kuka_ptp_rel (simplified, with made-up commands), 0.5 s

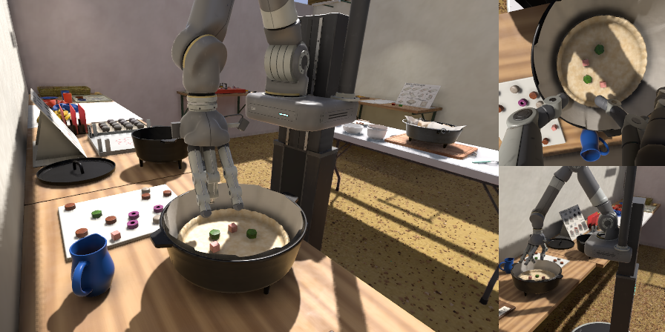R joints -9 27 8 124 -12 34 -58, 472 132 167, -2 4 -100, 37 93 3, 47, tips 0 -36 176, 30 125 157, 0 34 179, -30 117 164. Torso joints 836. Base. Camera 810 601 439, -66 -66 -35, -72 70 5

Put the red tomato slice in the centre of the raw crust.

PTP_REL {A1 2.86, A2 -0.02, A3 -3.61, A4 -1.04, A5 5.38, A6 1.79, A7 8.20}
GRIP(47.5)
